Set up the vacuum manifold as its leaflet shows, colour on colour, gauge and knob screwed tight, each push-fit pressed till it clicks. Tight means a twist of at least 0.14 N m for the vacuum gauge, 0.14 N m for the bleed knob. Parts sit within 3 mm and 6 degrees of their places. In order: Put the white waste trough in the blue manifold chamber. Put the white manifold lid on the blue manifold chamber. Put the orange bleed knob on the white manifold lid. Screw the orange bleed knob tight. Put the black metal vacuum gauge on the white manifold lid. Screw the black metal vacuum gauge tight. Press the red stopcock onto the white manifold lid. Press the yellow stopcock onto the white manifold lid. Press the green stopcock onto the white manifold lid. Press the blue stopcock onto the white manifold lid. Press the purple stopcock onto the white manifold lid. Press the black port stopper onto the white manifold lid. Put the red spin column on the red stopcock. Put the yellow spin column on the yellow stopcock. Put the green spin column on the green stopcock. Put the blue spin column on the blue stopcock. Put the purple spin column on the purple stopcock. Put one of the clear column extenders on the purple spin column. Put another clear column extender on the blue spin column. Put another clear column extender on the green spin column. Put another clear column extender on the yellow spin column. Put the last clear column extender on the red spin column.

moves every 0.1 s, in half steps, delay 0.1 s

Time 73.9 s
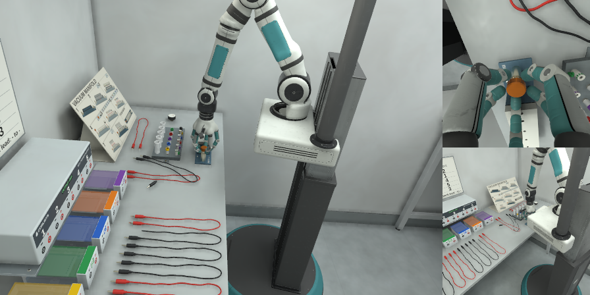C533 R499696549500600500437500578035t500474646i524492646m515521646r485520646l475492646e531536542

R504500501500406500500
R503498503500444500500
R501498502
hold
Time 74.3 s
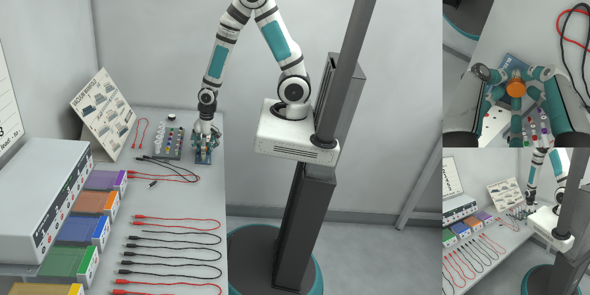C533 R499696549500600500406500534036t500474646i524492646m515521646r485521647l475492646e531536542

hold
R502498501t500502500m499499500r501498500l501500500
Rt500504500i497501500m497497500r503496500l504501500
Rt500504500
R502498501498506499500t500504500i497501501m497496500r503496500l504502500
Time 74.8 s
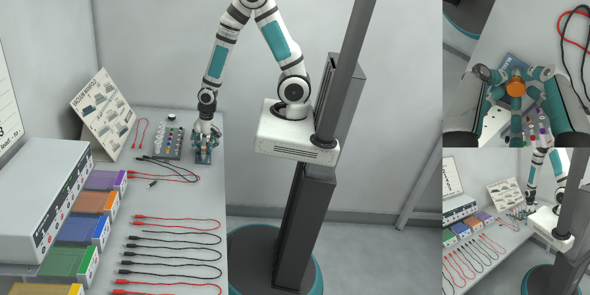C533 R499696549500600500406500534033t500476646i524492646m515520646r486520647l476492646e531536542

R502500501498542499500t500504500i496501500m498496500r503496500l504502500
R504500501500580500500t500500501i496501500m498496500r500499499l504502500
R504500501500598500500t500502499i498501499m498498499r502496498l502500499
R502500501500602500500t500507496i492503495m493493494r505490494l509502495
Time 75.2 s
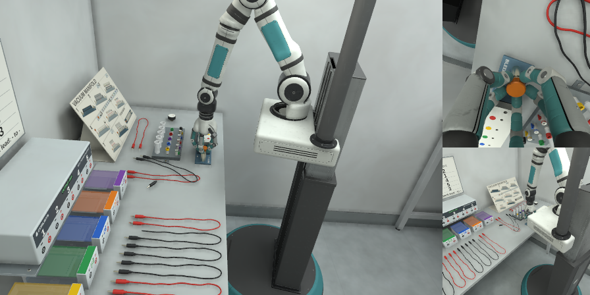C533 R499696549500600500427500568027t500478647i521493647m513517647r488518647l479494647e531536543

R502500501500600500500t500512494i486505492m489487491r509485491l515504492
R504498501500600500500t500513493i484505491m488486490r510483490l517505491
R504498501500602500500
R502498501500598500500
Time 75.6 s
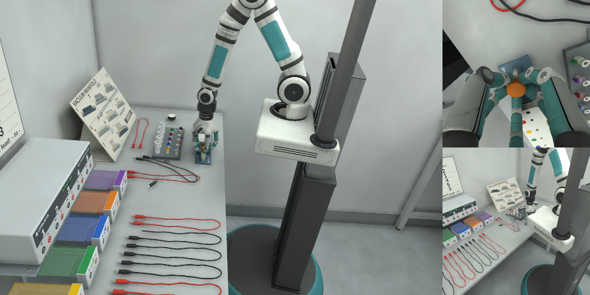C533 R499696549500600500495500600024t500480646i519494645m512516646r489517646l481494646e530537543

R502498501500584500500
R502498501499570502500
R502498499501564502500t500510495i488504494m490489492r508486492l513504493
R502498501500562500500t500508496i491504495m491492494r506488494l511502495
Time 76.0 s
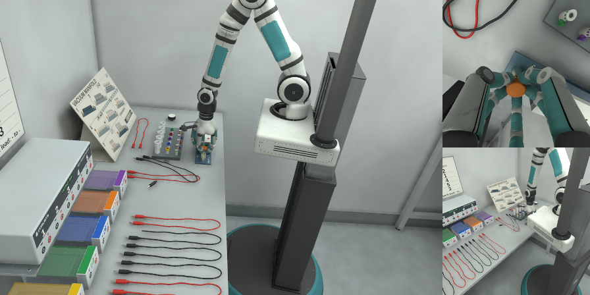C533 R499696549500600500553500585024t500480646i519493645m513515646r489517646l481494646e531537543

R502498501500562500500t500509495i489505494m489491493r506486493l512502494
R502498501500560500500t500511495i487507493m487490492r506484492l514502493
R502498501500546500500t500512493i485508491m485488490r507483490l516502491
R502498501500530500500i486509491m485489490l516501491
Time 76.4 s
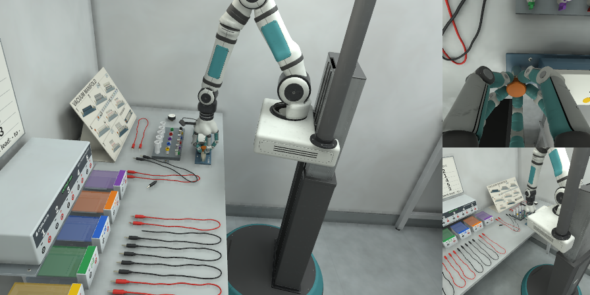C533 R499696549500600500584500554024t500480646i519492646m514515646r491518646l481496646e531537543

R502498501500522500500i486510491m484489490r505482490l516499491
R502498501500522500500t500512494i486511491m483490490l516498492
R502498501500496500500i487512491m482490490r503481491l516496492
hold
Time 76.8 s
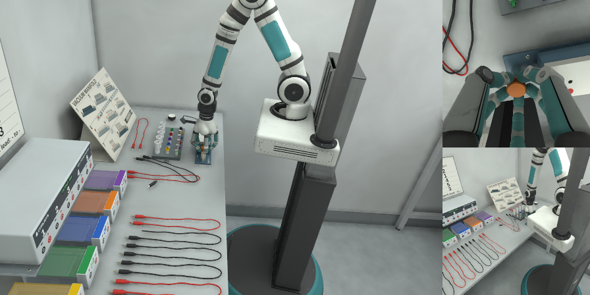C533 R499696549500600500591500541024t500480646i518491645m515514646r492518646l480497645e530537542

Ri488513492m482491490r502480491l517495492
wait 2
Rt500508496i491506495m490492494r504489494l511499495
R502496501t500502499i498502499m497499499r501497499l503499499
R502494501t500499500i501500500m500501500r499500500l499500500
R502490501m500501500r499500500
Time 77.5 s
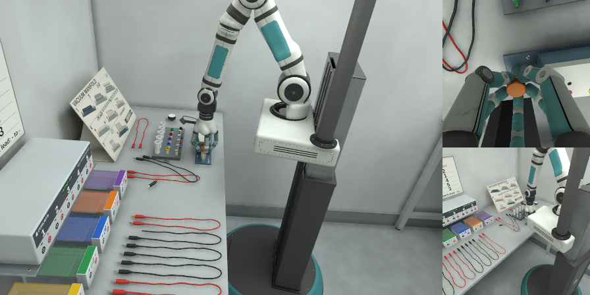C533 R499696549500600500589500546027t500478646i519490646m515515646r491519647l479496646e531537542

R502486501t500499500i501500500l500499500
R504480501m500500499r499500499l500499499
R501476502t500496499i503499499m502503499r498503499l497498499
R500472506500496500500t500493500i508499500m504507500r494507500l493497500
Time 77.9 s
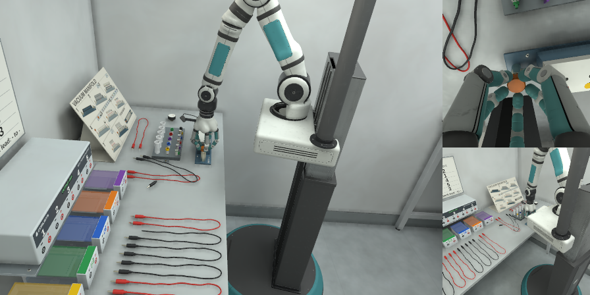C533 R499692549500600500589500546029t500477646i521490646m515516646r489520646l478495645e535534542

R490472526500478500500t500489500i511498500m505510500r491508500l489495501
R480474546500458500500t500488501i513498501m506511501r491509501l488494502
R468484565500442500500t500488501i513497501m506511501r491509501l488494501
R462496576500430500500t500490500i511498500m506510500r493509500l489496500
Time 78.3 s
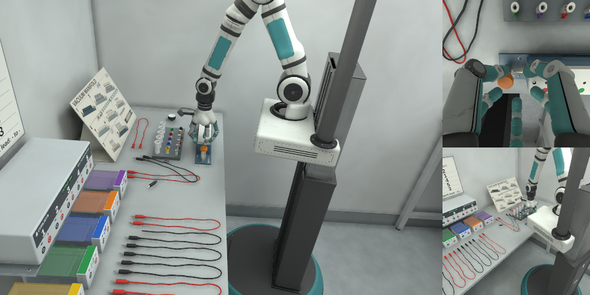C533 R496687556500600500577500564052t500465647i532489646m521526646r481528646l468490646e538533543

R462502583500426500500i507498500m504507500r495506500
R463504581500426500500i504499500
R463506581500426500500
R463506581500426500500
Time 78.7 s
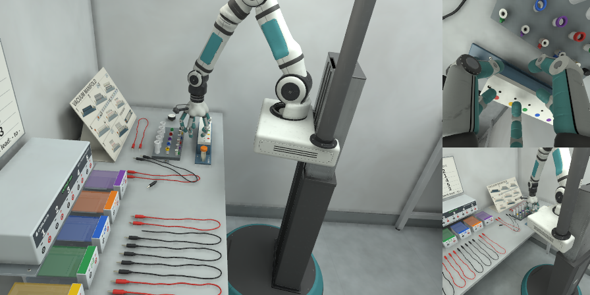C533 R487688573500600499531500595070t500457646i541486646m525534646r475535647l459487646e534536552

R463504581500428500500
R461504580501428502500
R461506580501426502500
R462506578502426501500
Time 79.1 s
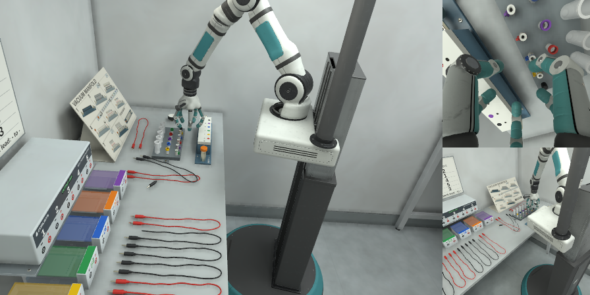C533 R477690593500600499470501595070t500457646i541486646m526535646r475535647l458487646e528544563

R462504578502426501500
R464504579500426500500
R463504581500426500500
R461506580502428501500
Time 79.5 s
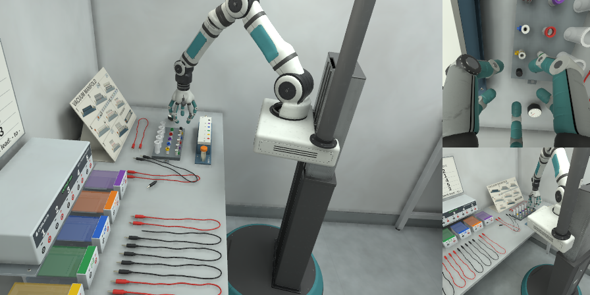C533 R468691611501600499423501564070t500457646i541486646m526535646r475535647l458487646e523553572

R462506578501428502500
R462506578499426502500
R462508578500426500500
R465516575502428501500
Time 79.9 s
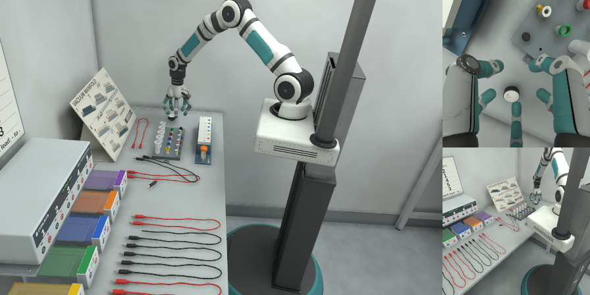C533 R459693629501600499401501514070t500457646i541486646m526535646r475535647l458487646e519564580

R471526562501436502500
R477534547501446502500
R488532526502468501500
R498526508502488501500
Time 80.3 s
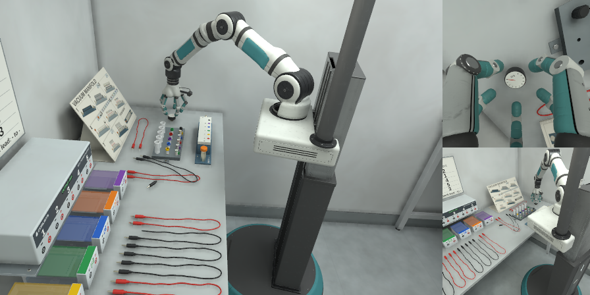C533 R454700640501600499403501475070t500457646i541486646m526535646r475535647l458487646e516576586

R500512500
hold
hold
hold
hold
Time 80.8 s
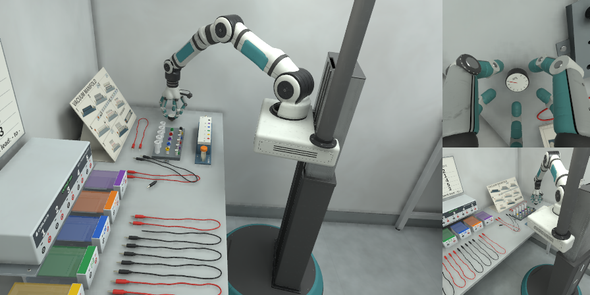C533 R454702640500600500403500474070t500457646i541486646m526535646r475535647l458487646e515578587

hold
R501498496
hold
R501496498
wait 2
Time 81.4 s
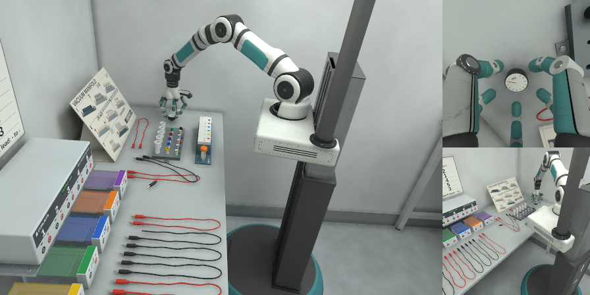C533 R454702639500600500403500474070t500457646i541486646m526535646r475535647l458487646e515577586

R501510498t500501500i499501500m499499500r501498500l501500500
R498522499t500505500i496502500m497496500r503495500l504501500
R498524499t500508500i492503500m495494500r505493500l508502500
R501518498t500510500i490503500m494492500r506491500l510503500
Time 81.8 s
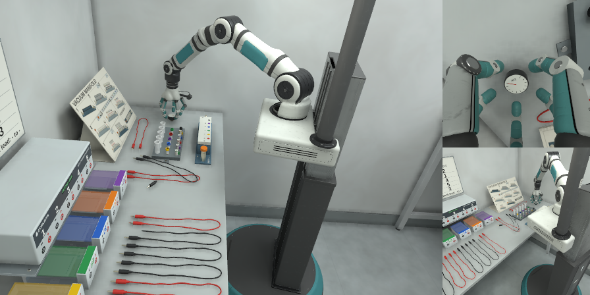C533 R453705640500600500403500474065t500460646i539487646m524533646r477533647l460488646e514580587

Rt500511500i489503500m493491500r507491500l511503500
R502500499t500511500i489503500m493491500r507490500l511503500
Rt500504500i495501500m497496500r503495500l509503500
Rt500504500i495502500m497496500r503496500l504501500
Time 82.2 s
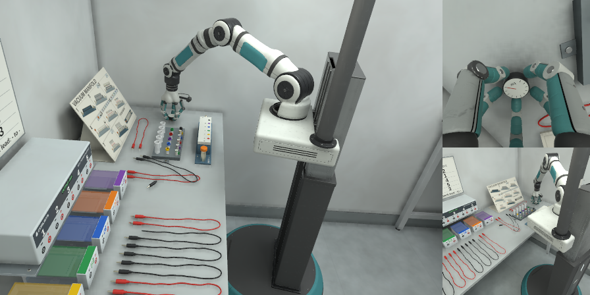C533 R453707639500600500403500474040t500472647i527491647m517523647r484522647l472491646e514581587

Rt500501500i498501500m499498500r502498499l500500499
R502496499t500506498i492503497m495493497r506492496l506502497
R503486497t500511495i485505493m491487493r510486492l513505494
R509474498500496500500t500514493i482506490m489484490r512484490l517506492
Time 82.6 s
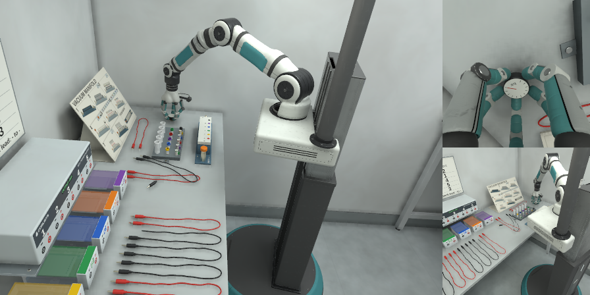C533 R453707639500600500403500474038t500473647i526491647m516522647r484522647l474491646e514581587

R526464495500472500500
R548462492500448500500l515505493
R562466489500432500500
R566472491500426500500
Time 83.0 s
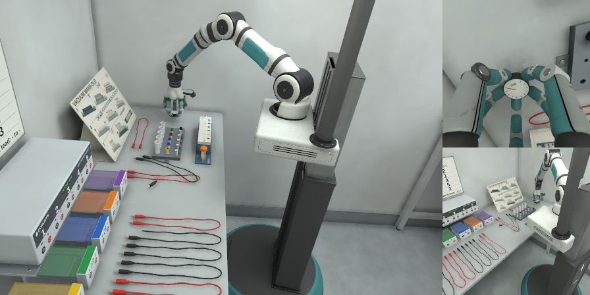C533 R460699638500600500414500449036t500474646i525491646m515521646r485521647l476492646e520570586

R566476489500424500500
R568476489498424499500
R568476489500424500500
R568478489500424500500
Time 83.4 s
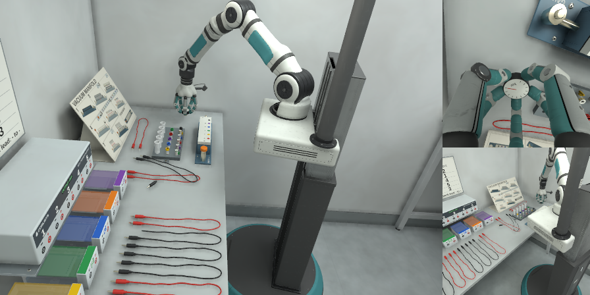C533 R475694636500600500456500410036t500474646i525491646m515521646r485521647l476492646e528559584

R568478489501424498500
R568480489501424498500
R566482489500426500500
R562488489500432500500
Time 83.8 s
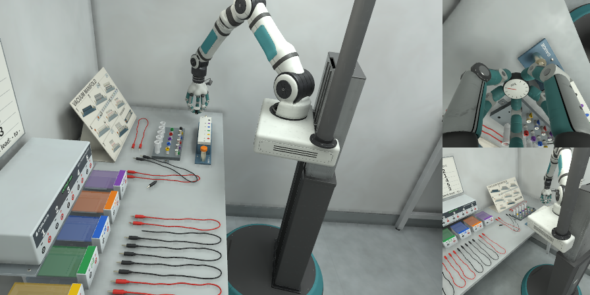C533 R488691634500600500505500400036t500474646i525491646m515521646r485521647l476492646e533553583

R547498491500456500500
R529506494498482499500
R513506498
R504502499501500498500
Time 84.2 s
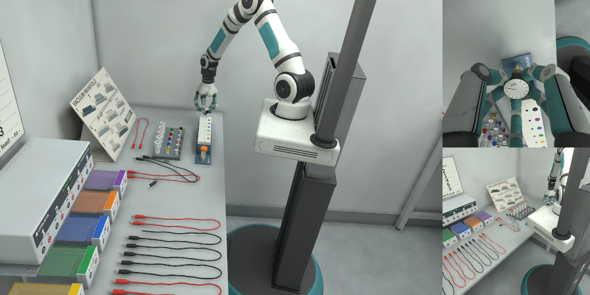C533 R498691633500600499538499408036t500474646i525491646m515521646r485521647l476492646e538549583

hold
hold
R501500496
R501502496i483507491l515504492
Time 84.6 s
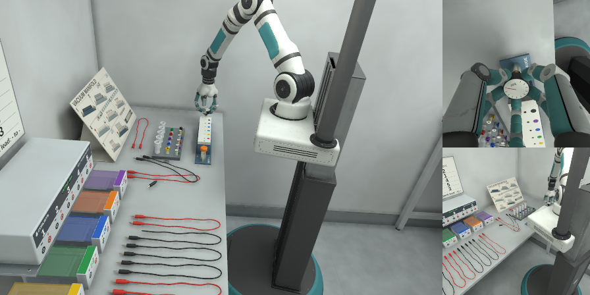C533 R498691633501600500538500407036t500474646i525491646m515521646r485521647l476492646e538549583

R501504498
R501506498
R501506498
R502506499502506501500
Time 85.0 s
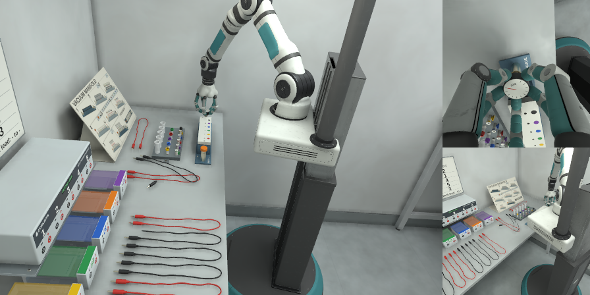C533 R498692632501600500538500407036t500474646i525492646m515521646r485521647l476492645e538550583

R502504499502544501500
R501500498500584500500
R501498498500602500500
R501498498500606500500
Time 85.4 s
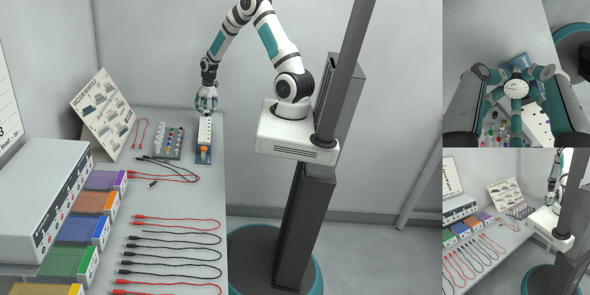C533 R498693633501600500497500400036t500474646i525491646m515521646r485521646l476492645e537550583

R501498498500606500500
R503498497500606500500m491485491l515504493
R503498497500606500500
R503498497500606500500
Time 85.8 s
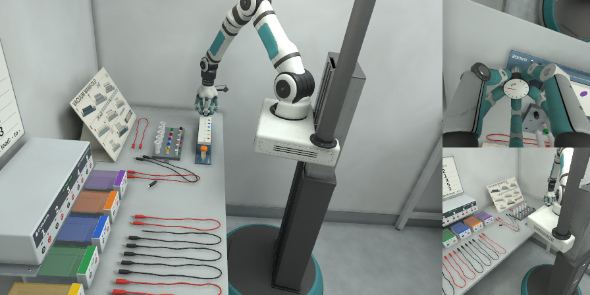C533 R498693633501600500426500433036t500474646i525491646m515521646r485521646l476492645e537551584

R503498497500606500500
R501498496500606500500
R501498496500606500500
R501498496500606500500
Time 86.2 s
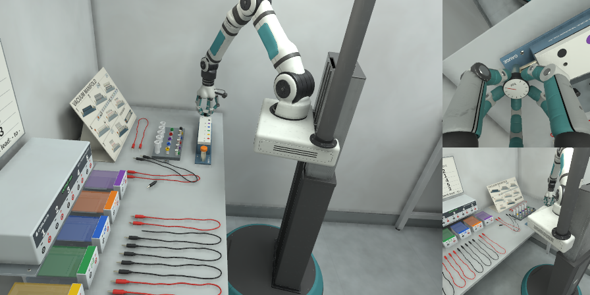C533 R498693633500600500400500507036t500474646i525491646m515521646r485521646l475492646e537551584

R501498496500606500500
R501498496500604500500
R501498496500604500500
R501498496500606500500
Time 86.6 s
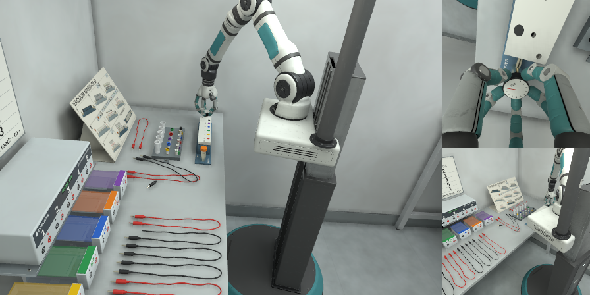C533 R498694633500600500435501576036t500474646i525491646m515521646r485521646l475492646e537551584

R501498496499606502500
R501498496499606502500
R501498496500604500500
R501498496500602500500
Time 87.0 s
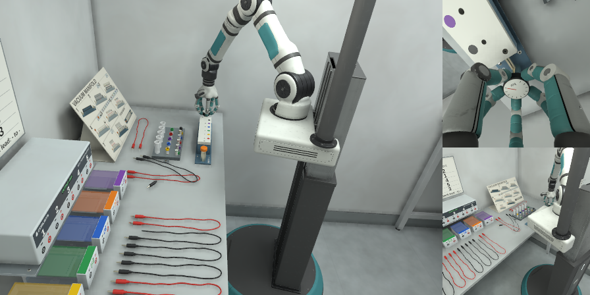C533 R498694633499600500510501599036t500474646i525492646m515521646r485521646l476492646e538550584

R501498496500600500500
R501498496500600500500
R501498496500600500500
R501498496500602500500
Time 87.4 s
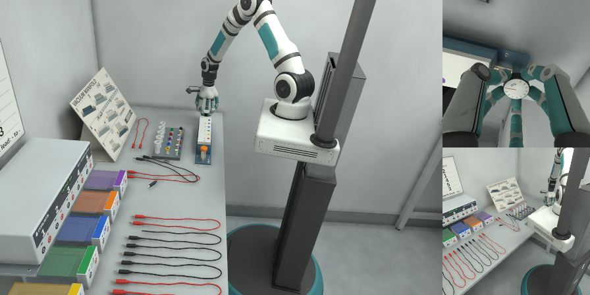C533 R498694633500600500576500565036t500474646i525492646m515521646r485521646l476492645e538550584

R501498496500602500500l514503493
R501498498500600500500
R501498498500592500500
R501498498500568500500
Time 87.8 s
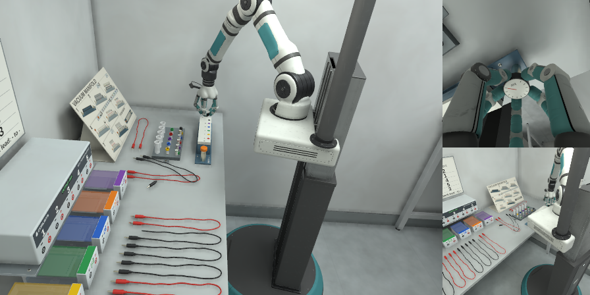C533 R498694633500600500600500495036t500474646i525491646m516521646r485521646l476492645e537550584

R501498498500544500500
R501498498500536500500
R501498498500534500500
R501498498500534500500
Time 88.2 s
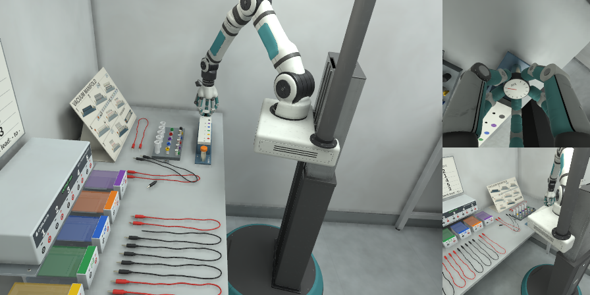C533 R498694633500600500592500460036t500474646i525491646m516521646r485521646l476492645e537551584

R501498498500534500500
R501498498500526500500
R501498498502512501500
hold
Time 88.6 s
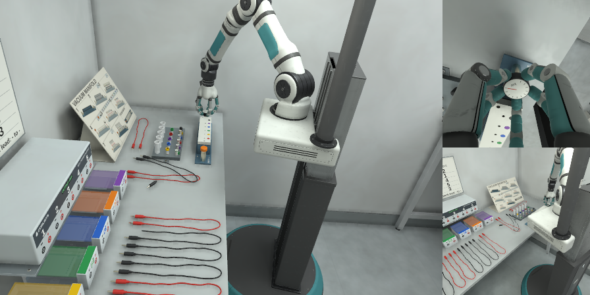C533 R498694633500600500581500441036t500474646i525492646m516521646r485521646l476492645e537550583

R501498498500500500500
Rm490485491l514502494
hold
Rt500507497i490504496m494491496r506491496l508501497
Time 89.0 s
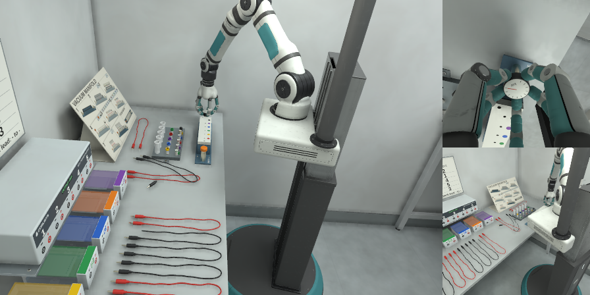C533 R498694633500600501581500441036t500474646i525491646m516521646r485521646l476492645e537550583

R501496498t500501500i499500500m499499500r501499500l501500500
R502496499499500502500t500499500i501500500m501500500r500501500l499500500
R502498499m500500499
R502500499500480500500t500499499i500500499m500500499r500500499l499500499
R501500498500440500500i500500499m500501499r499501499
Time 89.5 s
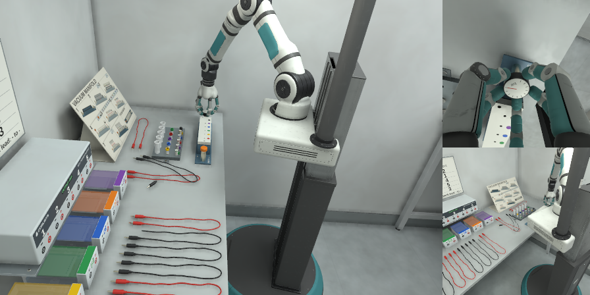C533 R498694633500600500582500442040t500472646i527491647m517523646r485522647l474492646e537550583

R501500498500410500500t500498500i502499500m502502500r498502500l498499500
R502498499500400500500t500498500i502499500
R502498499500398500500r499501500l499500500
R502498499500398500500r499502500l499500500
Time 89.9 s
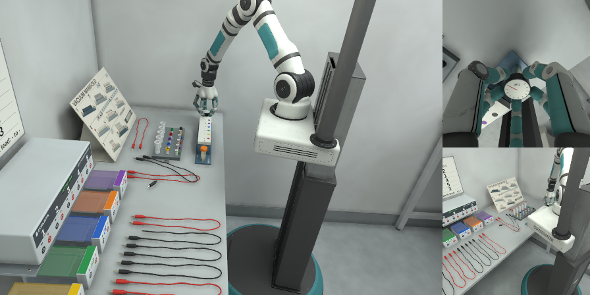C533 R498694632500600500600500505044t500470646i529490646m518525646r483524647l473491646e537550584

R502498499500398500500t500499500l498500500
R502498499500398500500r499501500l498499501
R501498498500400500500
R501498498500400500500t500499501
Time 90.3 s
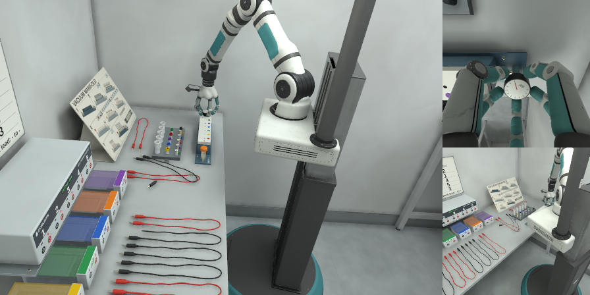C533 R498694632500600500568500573046t500469646i530490646m518525646r482525647l471491646e537550583

R502498499500398500500
R502498501500398500500l499500500
R502498501500398500500
R501498498500398500500
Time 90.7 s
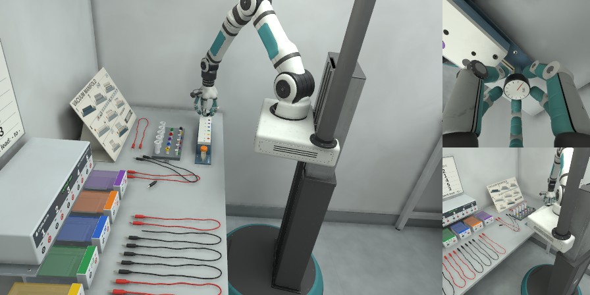C533 R498694633500600500497500600047t500468647i530490646m518525646r482525647l470490646e537550584

R501498498500400500500
R502498499500400500500
R502498499500398500500
R501498498500398500500
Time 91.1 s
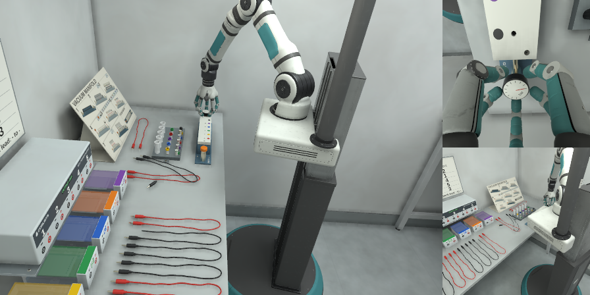C533 R498694632500600500429500570047t500468647i530490646m518525646r482525647l470490646e537550584

R501498498500398500500
R502498499500398500500
R502498499500400500500
R502498499500400500500
